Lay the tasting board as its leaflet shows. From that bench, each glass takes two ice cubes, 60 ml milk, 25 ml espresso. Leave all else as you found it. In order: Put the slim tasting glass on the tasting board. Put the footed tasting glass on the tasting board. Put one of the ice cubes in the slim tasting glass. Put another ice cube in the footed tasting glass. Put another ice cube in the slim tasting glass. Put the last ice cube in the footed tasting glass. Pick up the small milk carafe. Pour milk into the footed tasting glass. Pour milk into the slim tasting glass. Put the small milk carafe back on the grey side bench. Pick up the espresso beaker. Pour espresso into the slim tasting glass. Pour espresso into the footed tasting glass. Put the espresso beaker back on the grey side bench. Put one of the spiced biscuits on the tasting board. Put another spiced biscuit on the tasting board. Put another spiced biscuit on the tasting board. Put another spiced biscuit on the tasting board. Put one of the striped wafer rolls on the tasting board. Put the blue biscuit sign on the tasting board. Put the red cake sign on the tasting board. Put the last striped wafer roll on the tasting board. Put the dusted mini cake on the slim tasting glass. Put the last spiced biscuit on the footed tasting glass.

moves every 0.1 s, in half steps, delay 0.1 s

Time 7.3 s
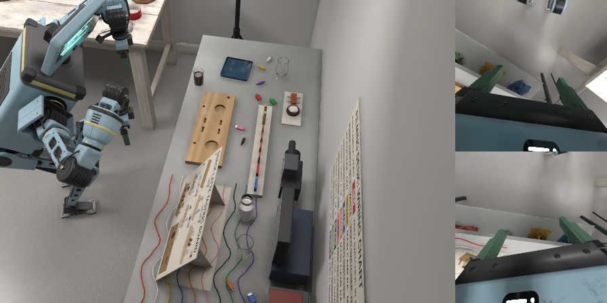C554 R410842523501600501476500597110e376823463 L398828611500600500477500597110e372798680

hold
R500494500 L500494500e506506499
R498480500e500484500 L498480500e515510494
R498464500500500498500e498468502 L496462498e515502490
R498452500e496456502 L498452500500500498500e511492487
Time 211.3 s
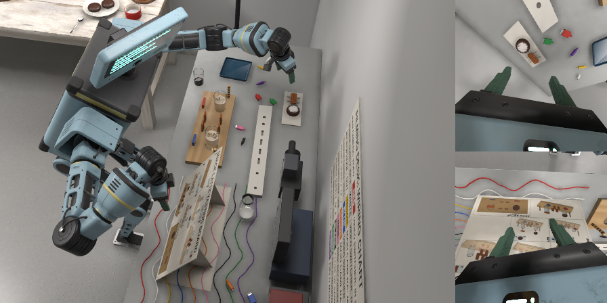C554 R458824437513599501489500599072e396800391 L568820584526595515448500585079e496799614

R500536500e500536498 L500536500e506552497
R500542500e498538500 L500542500e507560493
R500540500e498536500 L500538500e507558493
R500540500e496536500 L500540500e507556495
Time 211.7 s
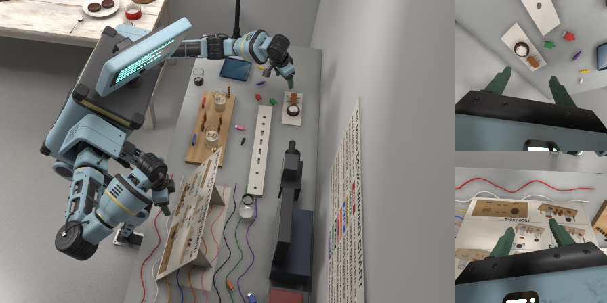C554 R458832437513599501489500599072e396807391 L568829584526595515448500585079e497811613

R500538500e498536500 L500538500e506548501
R500534500e502540498 L500532500e506538505
R500520500500500498500e506534499 L500516500500500498500e505522507
hold
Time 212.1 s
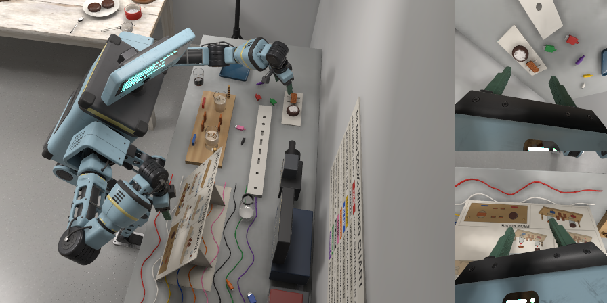C554 R458840437514599502489500599072e396815391 L568836584526595515448500585079e498821613

L500496500
hold
L500504500
R500502500
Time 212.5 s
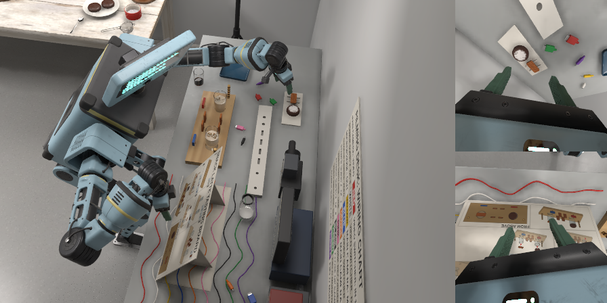C554 R458840437514599502489500599072e396817391 L568835584527595515448501585079e499822613

L502508498
L508520497e500500500
L519540492e500500498
L534560487e502508484
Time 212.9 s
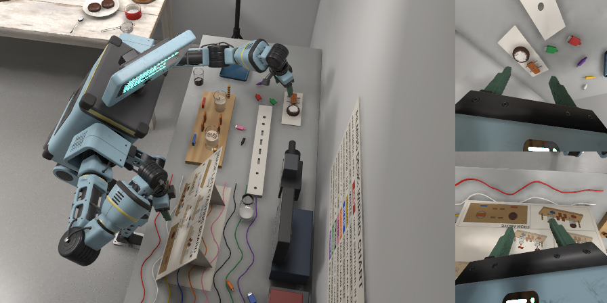C554 R458840437514599502489500599072e396817391 L570839583526595515448501585079e499822613

L540576484e505518470
L540582484
L535576490
L524558497
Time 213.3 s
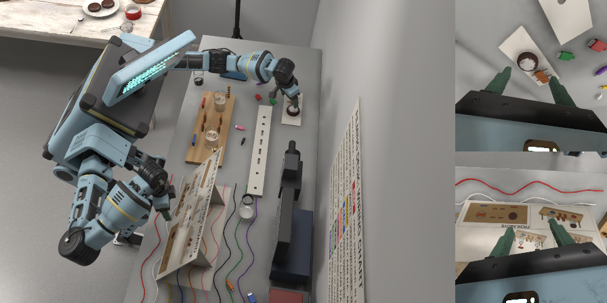C554 R458840437514599502489500599072e396817391 L578855580526595515448500585079e499825608

L514536501
L506516503
hold
hold
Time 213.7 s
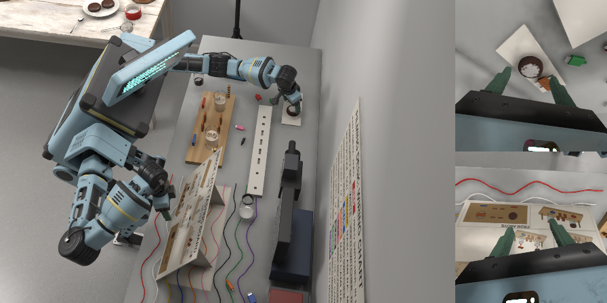C554 R458840437514599502489500599072e396817391 L581861580526595515448501585079e499828605

hold
Le501488508
Le501478514
Le501476514
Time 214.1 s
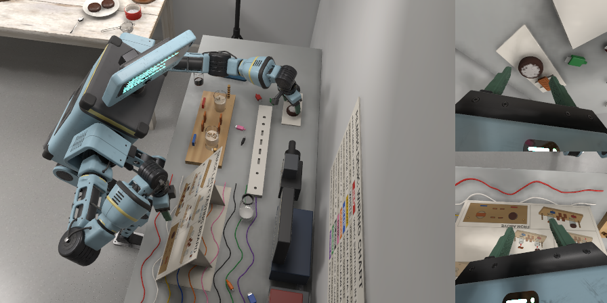C554 R458840437514599502489500599072e396817391 L581861580526595515448501585079e499827606

Le501476512
Le501476510
Le501476508
Le499476508
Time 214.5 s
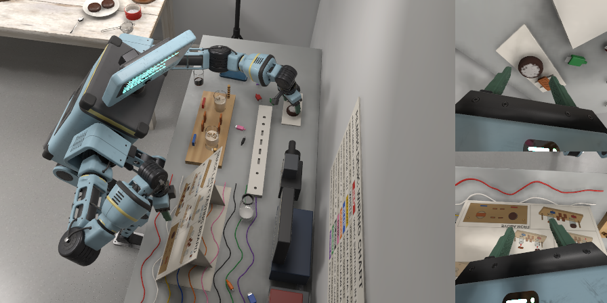C554 R458840437514599502489500599072e396817391 L581861580526595516448501585079e499821608

hold
hold
hold
L506522503502502500494
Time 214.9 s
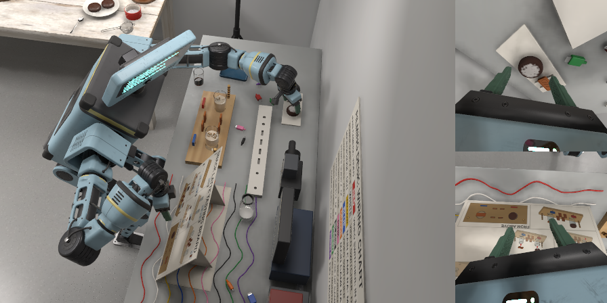C554 R458840437514599502489500599072e396817391 L580861580526595515448501585079e499818609

L510542503
L512548503e499512490
L512540505e499508492
L506522505e501510494
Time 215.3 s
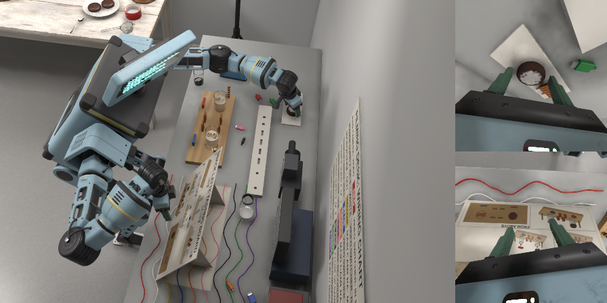C554 R458840437514599502489500599072e396817391 L583869581527595516449500586073e500821607

hold
hold
L500502500500500500485
hold
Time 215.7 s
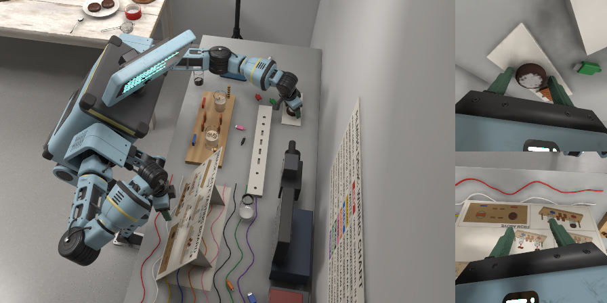C554 R458840437514599502489500599072e396817391 L583871581526595516449500586072e499822607

hold
hold
L500500502500500500497
hold
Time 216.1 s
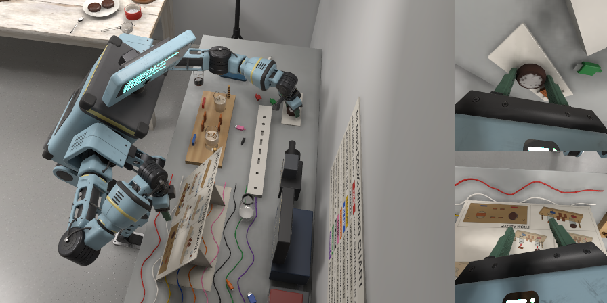C554 R458840437514599502489500599072e396817391 L583871581527595516449500586058e499822607

hold
hold
hold
hold
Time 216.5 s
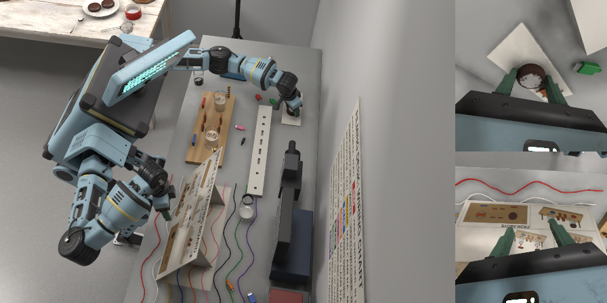C554 R458840437514599502489500599072e396817391 L583871581527595516448500586056e499822607

hold
hold
hold
hold
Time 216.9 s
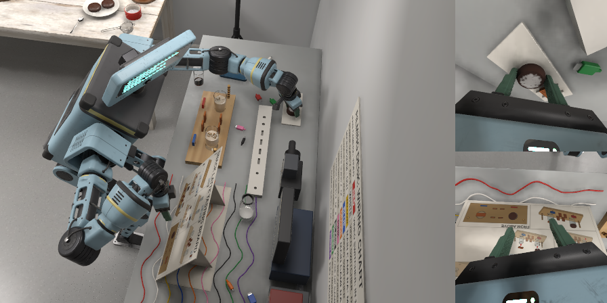C554 R458840437514599502489500599072e396817391 L583871581527595516448500586056e499822607

hold
hold
hold
hold
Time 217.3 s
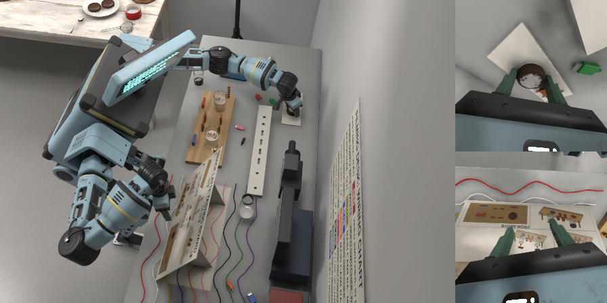C554 R458840437514599502489500599072e396817391 L583871581527595516449500586056e499822607

hold
hold
L498480500
L492458501
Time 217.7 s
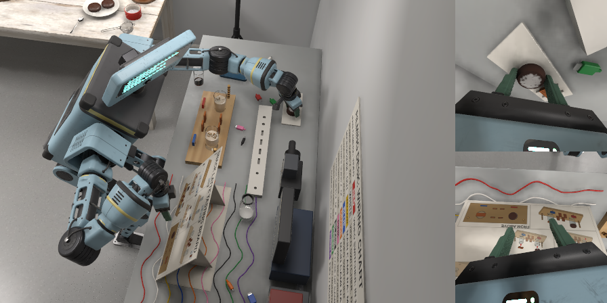C554 R458840437514599502489500599072e396817391 L583871581526595516449500586056e499822607

L468444501
L440444500
L418448499
L406452498e478488578
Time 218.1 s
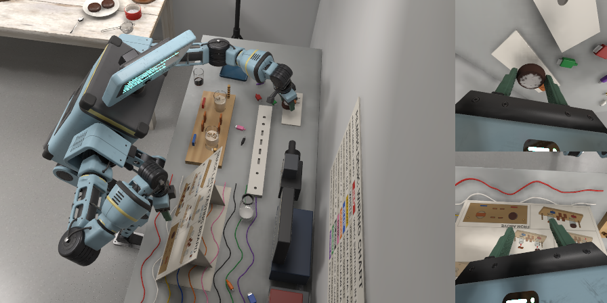C554 R458840437514599502489500599072e396817391 L574859581527595516449500586056e498819616

L396454497e474486574
L390456498e475488564
L386458498e474472560
L384462498e470450557
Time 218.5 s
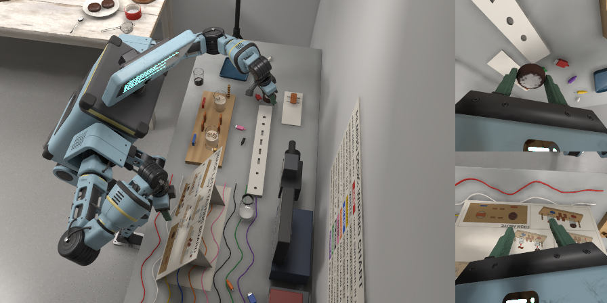C554 R458840437514599502489500599072e396816391 L551849581528595516449501586056e493816632

L380464497e469438549
Re500494500 L380468497e468438541
L380476497e470450533
L380480495e471450527
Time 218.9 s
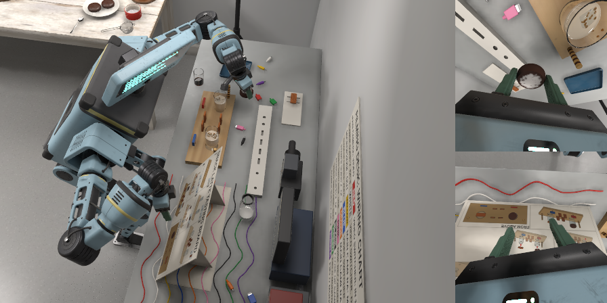C554 R458840437514599502489500599072e396816391 L526842581528595516449501586056e487805643

L388488496e475462524
L400500497e485480512
L432516499
L466528498
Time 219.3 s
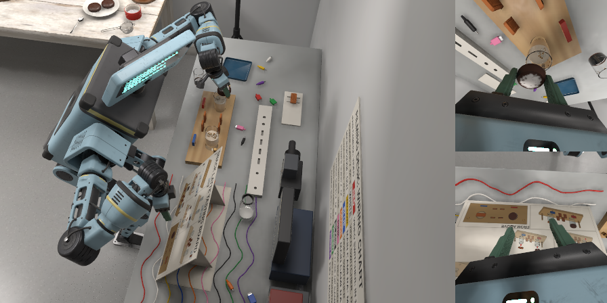C554 R458840437514599502489500599072e396816391 L503841580528595516449501586056e482797648

L490524499
hold
hold
L500500500
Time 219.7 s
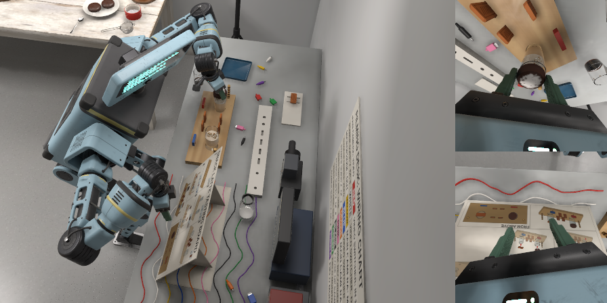C554 R458840437514599502489500599072e396816391 L501844580527595516449500586056e482799648

L500504502
L497506506
L497508506
hold
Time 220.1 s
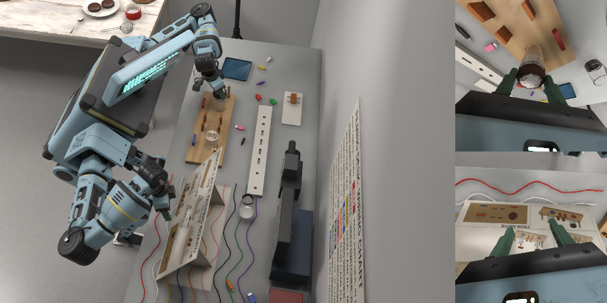C554 R458840437514599502489500599072e396816391 L500845581527595516449500586056e482799649

L500506500
L500506500
hold
L500502500
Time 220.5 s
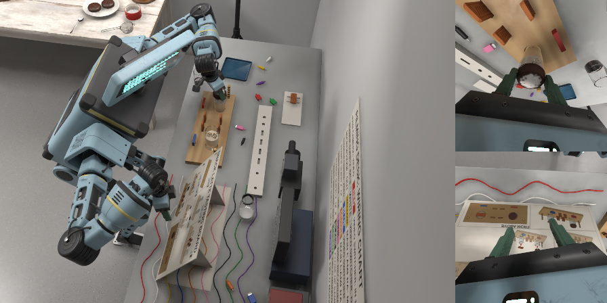C554 R458840437514599502489500599072e396816391 L500847581527595516449500586056e481800649

hold
hold
hold
L500500500500500500516
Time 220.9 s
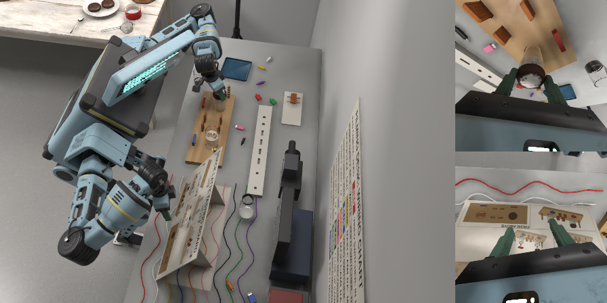C554 R458840437514599502489500599072e396816391 L500847581527595516449500586056e481800649

hold
hold
hold
hold
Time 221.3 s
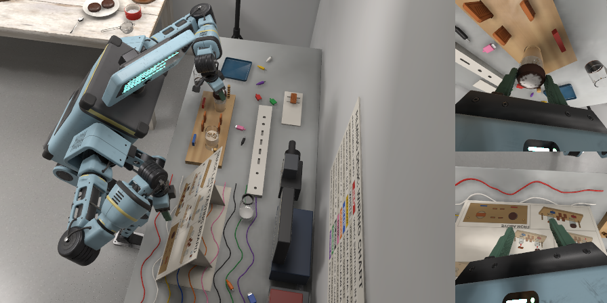C554 R458840437514599502489500599072e396816391 L500847581527595516449500586056e481800649

hold
hold
hold
L494480497
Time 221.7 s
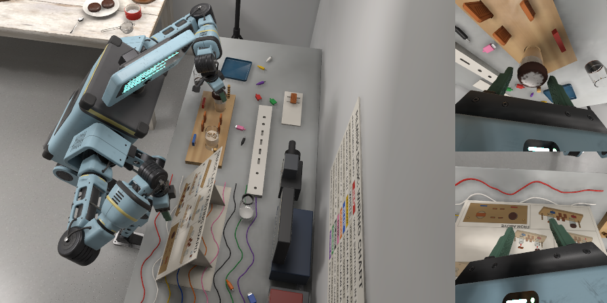C554 R458840437514599502489500599072e396816391 L500847581527595516449500586072e481800649

L490462495
L500460496500502500500
L520468502500504500500
L551482511500508500500
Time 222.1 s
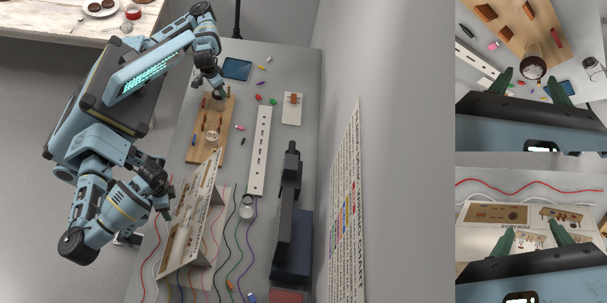C554 R458840437514599502489500599072e396816391 L500840580527595516450500586072e481797648

L580494521500514500500e490506515
L598506528500520500500
L607514531500524498500
L609520532500528498500
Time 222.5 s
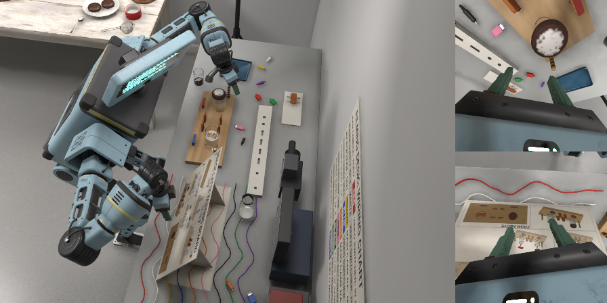C554 R458840437514599502489500599072e396817391 L518839585528595512460500592072e480799651

L609524532500530498500
L607526531500530496500e504514498
L607528529500530496500
L608530527498532496500
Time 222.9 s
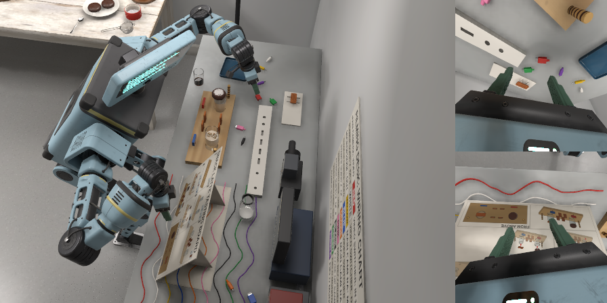C554 R458840437514599502489500599072e396817391 L542844592531595506481500598072e481804651

L608534527498530498500
L606536529500528496500
L604540527500526496500e530520461
L596544522500522498500e531520453
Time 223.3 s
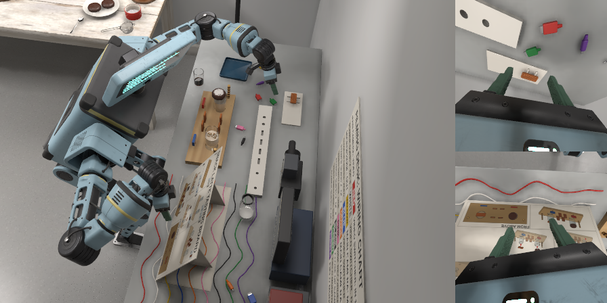C554 R458840437514599502489500599072e396816391 L565851598533594498503501600072e485808646

L584546519500518498500e534520447
L561540510500512498500
L534536504500506498500
L514520499
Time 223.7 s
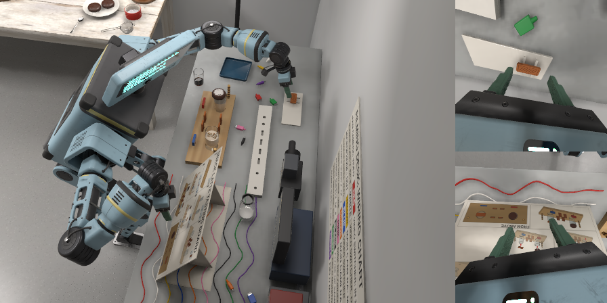C554 R458840437514599502489500599072e396816391 L580860601533594495514501599072e491812636

hold
L502500500500500498500
hold
L500504498
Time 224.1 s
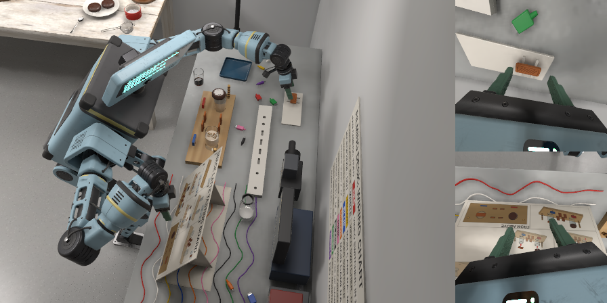C554 R458840437514599502489500599072e396816391 L582862601534594494515501599072e492814634

L507516493500502500500
L516532486
L517540488
L515538494
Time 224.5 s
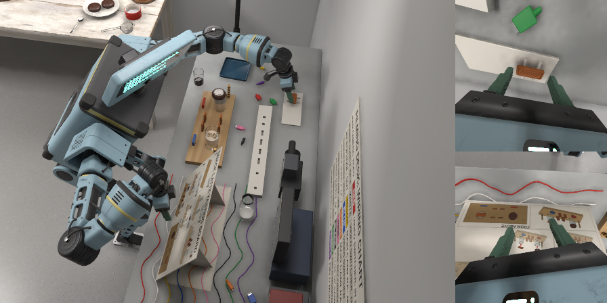C554 R458840437514599502489500599072e396816391 L584867599534594494516501599072e493816632

L508522499
hold
hold
L500500498500500500486
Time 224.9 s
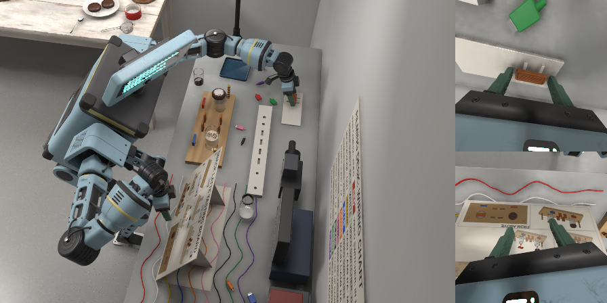C554 R458840437514599502489500599072e396816391 L585871599534594494516501599072e494818629

hold
hold
hold
hold
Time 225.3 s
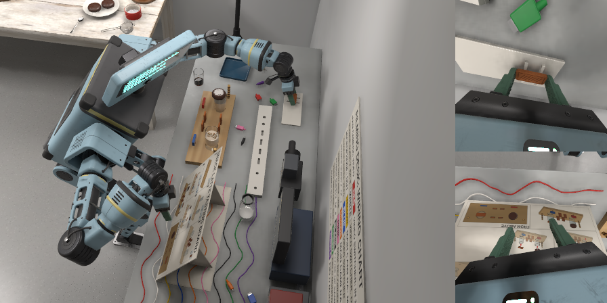C554 R458840437514599502489500599072e396816391 L585871599534594494516501599059e494818629

hold
L498482500
L494464495
L476452481
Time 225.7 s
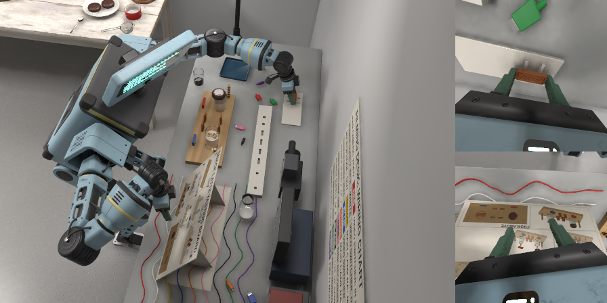C554 R458840437514599502489500599072e396816391 L585868599534594494516501599059e494818629

L453452465e482470534
L435454451e482466536
L422456439
L415462433
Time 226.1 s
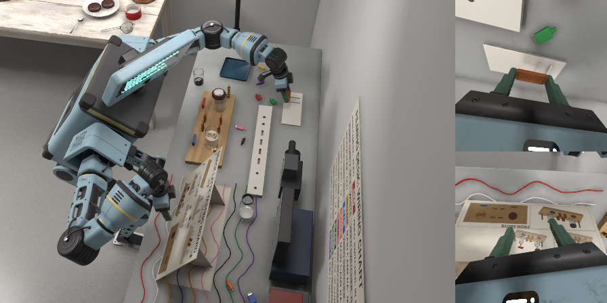C554 R458840437514599502489500599072e395816391 L574858590534594494516500599059e492812635

L413462430
L411466430
L411468430
L411472432e500476496
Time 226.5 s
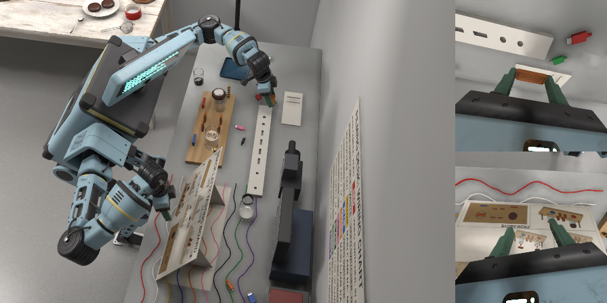C554 R458840437514599502489500599072e395816391 L554850575534594494516500599059e489807639

L411470430
L411472428
L411474428
L411476430
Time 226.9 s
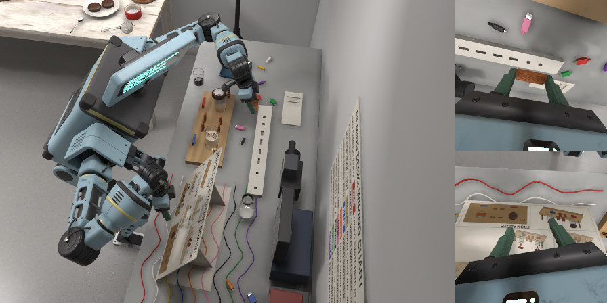C554 R458840437514599502489500599072e396816391 L535844561534594494516500599059e490803637

L409478430e515472453
Re500500500 L409480428e516470447
L411482430e514470439
L409488430e513470431
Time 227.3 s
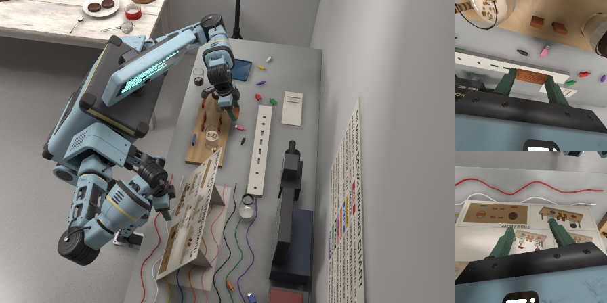C554 R458840437514599502489500599072e395816391 L515839546534594494516500599059e493797627

L411490430
L420500439
L435508449
L461520470
